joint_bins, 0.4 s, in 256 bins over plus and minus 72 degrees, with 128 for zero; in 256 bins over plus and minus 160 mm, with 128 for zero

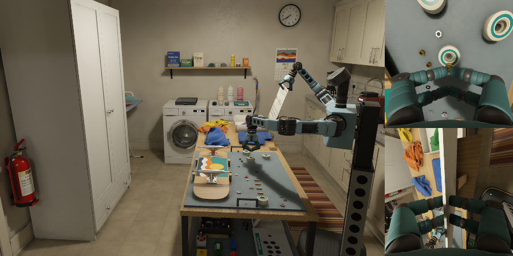R joints 118 67 -70 79 -85 111 -1, 483 -419 410, 42 13 -90, -86 -27 -44, 0, tips 19 -7 107, 19 5 107, -19 6 108, -19 -7 108. L joints 95 40 -99 83 -86 85 -123, 544 208 83, 0 0 -100, -97 -26 0, 2, tips 19 9 110, 19 -10 110, -19 -6 107, -19 6 107. Torso joints 686. Base. Camera 54 1954 738, 45 -85 -26, -88 -47 -1

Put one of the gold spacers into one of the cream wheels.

128 128 128 128 128 128 128 0 128 128 128 128 128 128 128 128 128 128 128 128 126 128 127 128 127 126 128 0 128 128 128 128 128 128 128 128 128 128 128 128 128 128 128 128
